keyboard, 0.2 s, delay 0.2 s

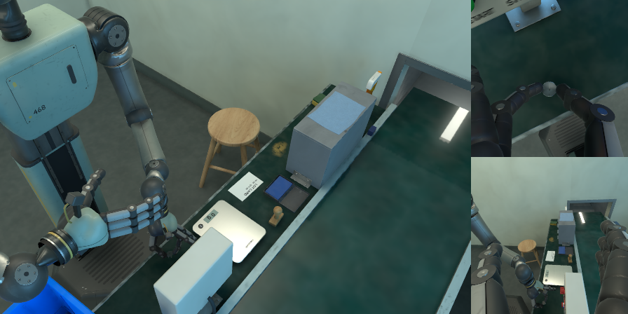R -198 641 462, 53 15 84, 85 -1 -53, 126, tips 0 -75 145, 23 74 147, 0 74 147, -23 74 147. L -185 1183 613, 16 90 -40, -93 0 -36, 17, tips 0 18 145, 23 -93 137, 0 -17 147, -23 -91 138. Camera 1253, 2 76 65, 100 -3 0

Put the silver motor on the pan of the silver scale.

L> d37 r8 w26 i1 q5 x15
